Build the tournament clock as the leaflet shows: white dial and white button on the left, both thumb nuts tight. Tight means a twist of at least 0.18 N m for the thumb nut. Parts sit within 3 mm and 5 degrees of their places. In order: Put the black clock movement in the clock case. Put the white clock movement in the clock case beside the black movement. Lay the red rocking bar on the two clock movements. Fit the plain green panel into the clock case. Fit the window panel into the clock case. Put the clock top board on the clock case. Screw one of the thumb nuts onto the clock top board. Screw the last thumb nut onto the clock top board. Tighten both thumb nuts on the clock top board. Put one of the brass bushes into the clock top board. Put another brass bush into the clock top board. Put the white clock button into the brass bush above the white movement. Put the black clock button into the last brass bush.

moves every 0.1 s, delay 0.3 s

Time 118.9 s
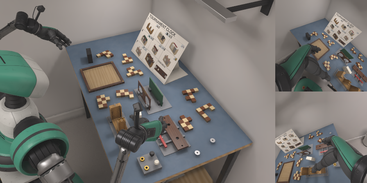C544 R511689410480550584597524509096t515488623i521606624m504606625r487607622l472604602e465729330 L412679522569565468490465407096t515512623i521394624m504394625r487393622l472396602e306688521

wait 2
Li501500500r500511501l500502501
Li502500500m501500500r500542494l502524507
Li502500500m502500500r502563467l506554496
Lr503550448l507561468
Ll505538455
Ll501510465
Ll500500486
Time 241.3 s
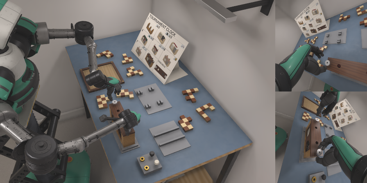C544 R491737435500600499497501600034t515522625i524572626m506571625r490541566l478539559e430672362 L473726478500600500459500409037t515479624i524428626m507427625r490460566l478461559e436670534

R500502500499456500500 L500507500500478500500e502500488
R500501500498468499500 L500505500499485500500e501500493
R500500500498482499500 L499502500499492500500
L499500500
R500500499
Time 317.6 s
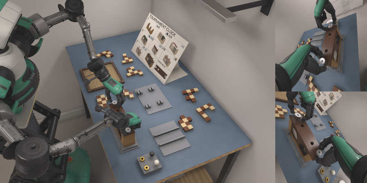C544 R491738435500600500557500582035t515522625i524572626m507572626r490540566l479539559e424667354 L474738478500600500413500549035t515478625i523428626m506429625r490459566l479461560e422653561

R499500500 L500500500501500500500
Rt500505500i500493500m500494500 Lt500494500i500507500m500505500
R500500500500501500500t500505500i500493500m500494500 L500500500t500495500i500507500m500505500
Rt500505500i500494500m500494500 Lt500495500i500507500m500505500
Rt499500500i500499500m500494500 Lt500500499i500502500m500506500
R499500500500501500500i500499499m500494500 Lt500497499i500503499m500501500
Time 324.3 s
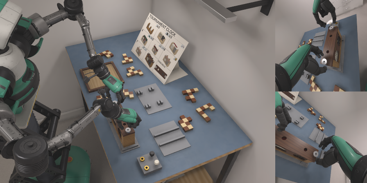C544 R491730435500600500593500536041t514519624i524575625m506574625r490540566l479539560e424664354 L474734478500600500413500549041t514481625i524425626m506426625r490460566l479461559e421651562

hold
Rt501499501i500501501m500499500
Rt500493502i498509502m499491496
Rt500482502i495519502m499476480
Rt500476499i494522499m500471460
Rt500477497i494520496m501481460
Rm501494476
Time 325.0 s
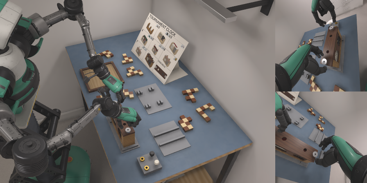C544 R491729435500600500593500536045t515514625i523581627m505568622r490540566l479539560e424664354 L474734478500600500413500549041t514481625i524425626m506426625r490460566l479461559e421651562

Rm501498491
Rm500500495
Rm500501496
Rt501500500m500501497
hold
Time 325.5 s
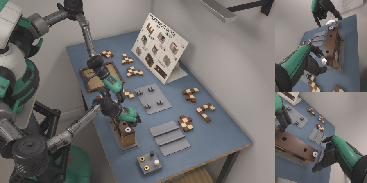C544 R491729435500600500593500536071t514488623i516605624m506543578r490540566l479539560e424664354 L474734478500600500413500549041t514481625i524425626m506426625r490460566l479461559e421651562

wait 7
R503504494500504500500t500507502i500493502 L501489502
R507510486500509500500t500512501i500486502e500500501 L501480507498499499500e489489507
R511516479500513500500t500515500i499483496 L501482523495497499500
R514518475500515500500t499511497i499487492 L501490540491495499500
R515521473499517500500t500509492i500489485 L501495550489494500500
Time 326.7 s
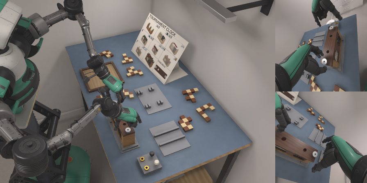C544 R492729434500600500594500534069t515489623i516604624m506544574r490540566l479539560e424664354 L474733479500600500413500549041t514481625i524425626m506426625r490460566l479461559e420651562

R515520473499518499500t500511485i501489487 L501496552489494499500e452516535
R515521472500518499500t501510485i502490491 L502496551489494499500e451517529
R516522471500518500500t501511490i501497497 L502496550489494499500e452519523
R516521471500518500500t500504496i500497499 L503495550489494499500e455517517
R515521472500517500500t500503499i500497500 L503496552489494499500
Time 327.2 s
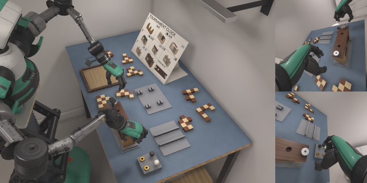C544 R499739421500600500600500506036t516510616i516578611m506544574r490540566l479539560e423667354 L475726499503599485409509540041t514481625i524425626m506426625r490460566l479461559e401653579

R515520473499517499500t500503500 L502495552489494499500
R513519475499516499500t500501500i500499500 L502496551489494499500
R511514481500512500500t501505499i501495499m500500498r500500499l500500498 L502496551489494499500
R508510486500508500500t501502500i500499500m499500500r500500501l501500500 L503496551489494499500
R503505493499504500500t500502499i500497499m500500499r500500499l501500500 L502496551489494499500
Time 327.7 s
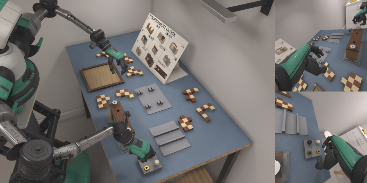C544 R507751406500600500596500474023t516520607i517571608m506544574r490540566l479539560e425672356 L476724526508594466405518527041t514481625i524425626m506426625r490460566l479461559e378661587

Rt500499500i500502500m500500501r500500501l500500501 L502496550490494499500
R500499500 L502496549490495499500
Ri500502501 L502496545490495499500
L502497535492496499500
L501498524495497499500
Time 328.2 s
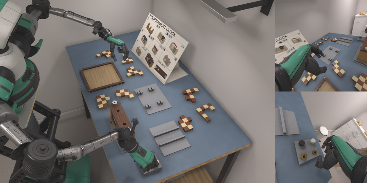C544 R511756400499600500592500461018t517523606i517569607m506544573r490540565l479539559e426675358 L477722553515585450403523511041t514481625i524425626m506426625r490460566l479461559e367664588

L501498512
L500499503499499500500
hold
hold
hold
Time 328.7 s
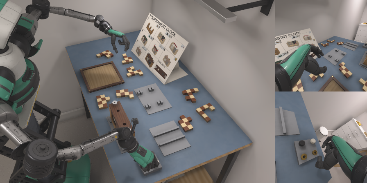C544 R511756400499600499592500461020t517523606i517571608m506544574r490540566l479539560e426675359 L478720570519578441403526502041t514481625i524425626m506426625r490460566l479461559e368664588

hold
R502509501501501499500
R504518502e505506508
R503523502
R502521501
R500518501
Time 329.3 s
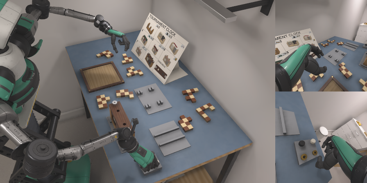C544 R511757400500600500592500461020t517522606i517571608m506544574r490540566l479539560e427676359 L478720569520578440403526502041t514481625i524425626m506426625r490460566l479461559e368664588

R500512500
R499507500
hold
hold
R500501500t500502500i500498500
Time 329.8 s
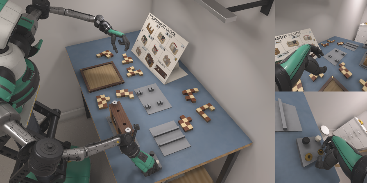C544 R512767401500600500592500460020t517522606i517571608m506544574r490540566l479539560e428680363 L478720569520578440403526502041t514481625i524425626m506426625r490460566l479461559e368664588

R500500500t500505500i500495500
hold
Ri500496500
Rt501502500i501496500
Ri501496500
Rt500502500i500496500
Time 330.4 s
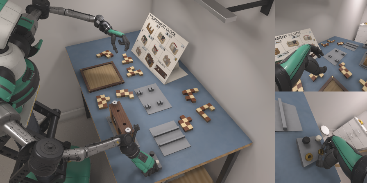C544 R512768401500600500592500460013t517527606i517566607m506544574r490540566l479539560e428680363 L478720569520578440403526502041t514481625i524425626m506426625r490460566l479461559e368664588

Rt500499500i500499500
R500499500t500502499i500498499m500500498r500500498l500500498
R500495500t500501499i500499499m500500497r500500497
R500490500t500503499i500498499m500500497r500500497l501500497
R500483500m500500497r500500497
R499477502500499500500m500500497l500501498
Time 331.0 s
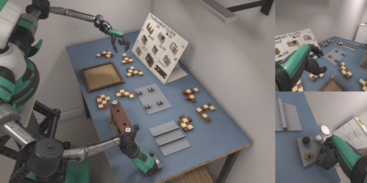C544 R512767401500600500592500460010t517528606i518563607m506544573r490540565l478539559e428680363 L478720569520578440403526502041t514481625i524425626m506426625r490460566l479461559e368664588

R494470511500497500500t500501500r500501498e499485493
R489464522500495500500e499482493
R486460529500494501500e499484495
R484460533500493501500e500485497
R483460534500493500500t500502499i501496499m500500499r500500499l500500499e501484498
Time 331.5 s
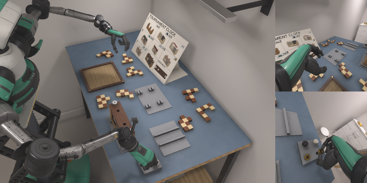C544 R511756404501600500593499463009t517529606i518564607m506544569r490541561l478540555e427676360 L478720569520578440403526502041t514481625i524425626m506426625r490460566l479461559e368664588

R482462534500493501500m500501498r500501498l500501498
R480468536500491501500t500503498i501495498m500500497
R477476540500490501500m500500497r499501497l501501498
R474487544500490500500m500500497l500501498
R473496545500489500500m500501498r500501498e510497513
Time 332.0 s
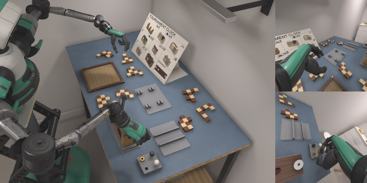C544 R502735421501600500597500475009t517529606i518563608m506544567r490542560l478541554e428667358 L478720569520578440403526502041t514481625i524425626m506426625r490460566l479461559e368664588

R475508539500490501500r500501498l500500499
R480515531500492501500
R487520518
R495520507
R499513501
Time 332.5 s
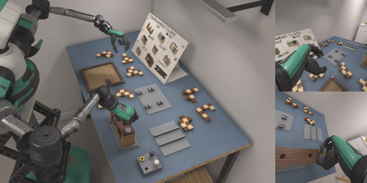C544 R488732443500600500600500494009t518530606i518563607m506545563r490543556l478542552e432666364 L478720569520578440403526502041t514481625i524425626m506426625r490460566l479461559e367664588

R500504500501499500500
hold
hold
hold
hold
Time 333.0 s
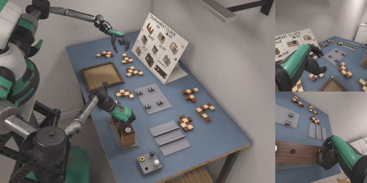C544 R486739446500600501600500497009t518530606i518563607m506545563r490543556l478542551e433670367 L478720569520578440403526502041t514481625i524425626m506426625r490460566l479461559e367664588

hold
R499502499500500499500
R499504498
R499505498500500499500
R500504499
R500504500
R500504500
